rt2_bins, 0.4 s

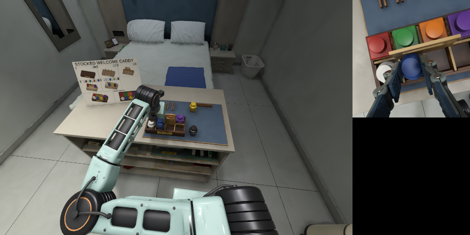R 442 291 896, 38 1 -93, 2 -100 0, 32. Base. Camera -3 144 1460, 64 8 -76, 12 -99 0

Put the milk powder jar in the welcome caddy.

0 128 128 121 128 128 128 255 128 128 128
